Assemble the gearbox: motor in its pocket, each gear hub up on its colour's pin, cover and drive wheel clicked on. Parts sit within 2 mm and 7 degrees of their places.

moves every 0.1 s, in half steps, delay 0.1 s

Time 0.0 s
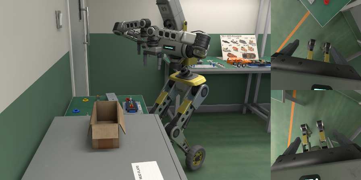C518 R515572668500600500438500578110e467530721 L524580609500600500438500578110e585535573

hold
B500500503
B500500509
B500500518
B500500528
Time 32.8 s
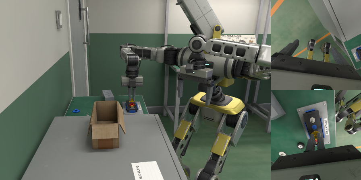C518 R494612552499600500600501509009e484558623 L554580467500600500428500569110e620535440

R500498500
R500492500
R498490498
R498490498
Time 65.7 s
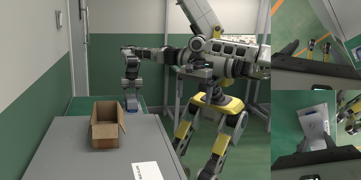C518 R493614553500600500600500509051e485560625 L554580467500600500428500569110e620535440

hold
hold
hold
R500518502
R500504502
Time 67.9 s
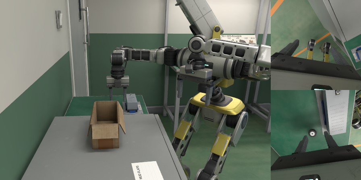C518 R474612535500600501600500509056e478561606 L554580467500600500428500569110e620535440

R492530492
R498512498
hold
hold
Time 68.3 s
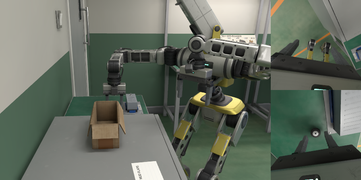C518 R472617534500600500600500509056e477562605 L554580467500600500428500569110e620535440

hold
R500518500
R500534500
R500532502
R500520500
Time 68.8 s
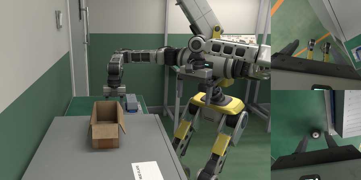C518 R472622534500600500600500509056e478564606 L554580467500600500428500569110e620535440

R500510500
hold
hold
R500500500500500500460
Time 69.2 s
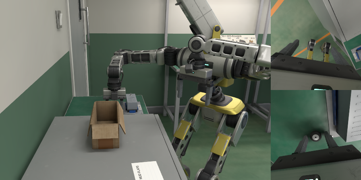C518 R472623534500600500600500509056e478564606 L554580467500600500428500569110e620535440

R500500500500500500460
R500500500500500500460
hold
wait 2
R504474508
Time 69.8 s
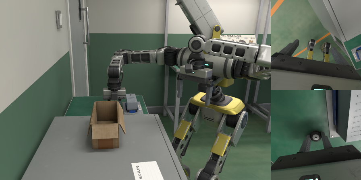C518 R472623534500600500600500509036e478564606 L554580467500600500428500569110e620535440

R510446518
R524432534
R535434552
R543440565
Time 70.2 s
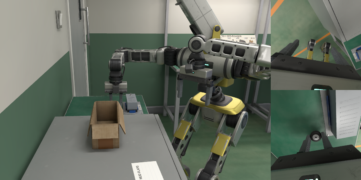C518 R475614538500600500600500509036e479561610 L554580467500600500428500569110e620535440

R549450571
R555464575
R555476577
R545490565
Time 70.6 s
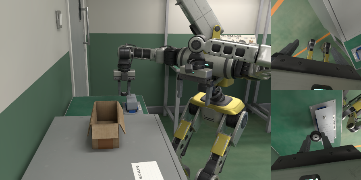C518 R485603553499600500600501509036e485558624 L554580467500600500428500569110e620535440

R533504546
R518508524
R506504510
hold
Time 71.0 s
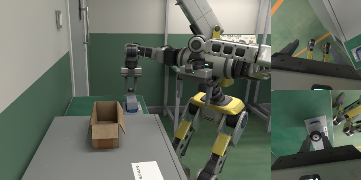C518 R493602563500600500600500509036e493557635 L554580467500600500428500569110e620535440

hold
hold
R498506500
R498514500
R498518500
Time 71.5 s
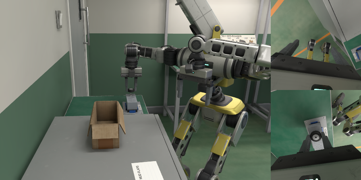C518 R492603564500600500600500509036e493557635 L554580467500600500428500569110e620535440

R500516500
R500516500
R500514500
hold
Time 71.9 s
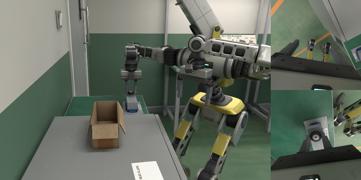C518 R492607564500600500600500509036e493557635 L554580467500600500428500569110e620535440

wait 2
R500508500
R500514500
R500518500
R500522500
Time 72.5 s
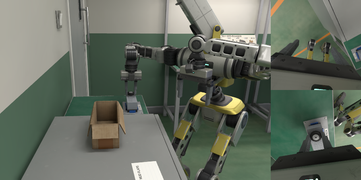C518 R492607564499600500600501509036e493557636 L554580467500600500428500569110e620535440

hold
R500522502500500498500
hold
hold
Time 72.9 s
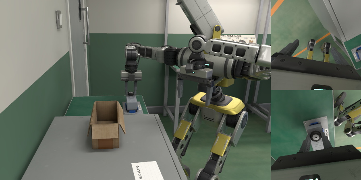C518 R492608564499600499600501509036e493557636 L554580467500600500428500569110e620535440

R500510500
R500502500
R500500502
R500500502500500500514
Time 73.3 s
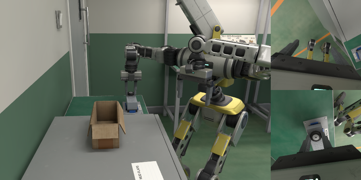C518 R492607563500600500600500509036e493557636 L554580467500600500428500569110e620535440

hold
R500500500
hold
R500496500
R500478500
